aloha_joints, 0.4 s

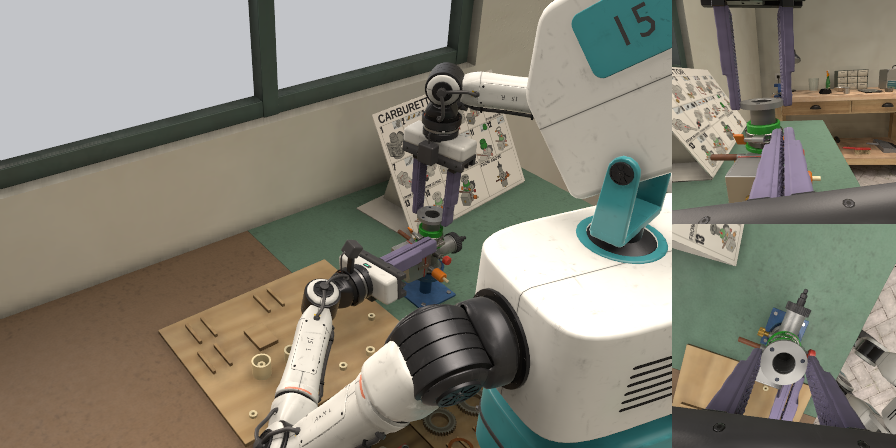R joints 106 6 -99 60 -73 91 -64, 544 -24 197, 0 0 -100, -89 -46 0, 57. L joints 21 31 -31 98 -64 42 -70, 506 2 149, 31 -95 0, -95 -31 10, 3. Torso joints 389. Base. Camera -437 557 914, 78 -30 -55, -36 -93 1
[0.366, 0.538, -0.545, 1.704, -1.110, 0.725, -1.225, 0.02, 1.842, 0.102, -1.734, 1.051, -1.269, 1.590, -1.114, 0.44, 0.389, 0.000, 0.000, 0.000]

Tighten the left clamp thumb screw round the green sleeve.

[0.367, 0.539, -0.544, 1.702, -1.110, 0.724, -1.226, 0.00, 1.840, 0.110, -1.727, 1.065, -1.279, 1.585, -1.184, 0.37, 0.389, 0.000, 0.000, 0.000]
